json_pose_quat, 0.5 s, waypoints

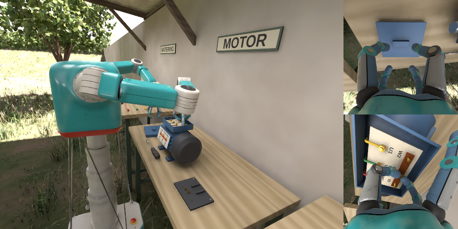R 463 -89 963, 0 0 -100, 94 -33 0, 5, tips 0 -9 110, 97 0 107, 0 9 111, -96 0 109. L 383 214 895, 1 0 -100, 63 -78 1, 64, tips 0 38 123, 38 0 123, 0 -39 123, -38 0 123. Base. Camera 81 -885 1291, 35 88 -32, 93 -36 5
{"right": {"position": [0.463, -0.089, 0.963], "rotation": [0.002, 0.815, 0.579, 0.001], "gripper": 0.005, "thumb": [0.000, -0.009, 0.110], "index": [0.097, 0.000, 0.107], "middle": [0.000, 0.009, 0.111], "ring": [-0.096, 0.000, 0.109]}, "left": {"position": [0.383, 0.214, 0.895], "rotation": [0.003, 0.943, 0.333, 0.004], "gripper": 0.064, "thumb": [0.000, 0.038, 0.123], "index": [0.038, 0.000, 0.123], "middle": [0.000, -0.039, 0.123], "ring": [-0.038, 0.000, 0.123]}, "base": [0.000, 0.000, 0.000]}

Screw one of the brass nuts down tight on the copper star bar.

{"right": {"position": [0.463, -0.089, 0.961], "rotation": [0.000, 0.997, 0.072, -0.002], "gripper": 0.000, "thumb": [0.000, 0.002, 0.101], "index": [0.098, 0.000, 0.106], "middle": [0.000, -0.009, 0.095], "ring": [-0.098, 0.000, 0.108]}, "left": {"thumb": [0.000, 0.038, 0.124], "index": [0.039, 0.000, 0.124], "middle": [0.000, -0.039, 0.124], "ring": [-0.039, 0.000, 0.124]}}
